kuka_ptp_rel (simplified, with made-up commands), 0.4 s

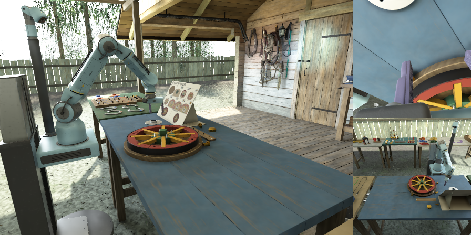R joints 25 31 33 110 -38 53 -54, 528 -6 110, 1 0 -100, 87 -49 1, 65. Torso joints 509. Base. Camera 94 -1268 413, 42 87 -25, 90 -44 -3

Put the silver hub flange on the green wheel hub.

PTP_REL {A1 -7.82, A2 3.94, A3 2.62, A4 -2.21, A5 -4.47, A6 0.93, A7 2.14}
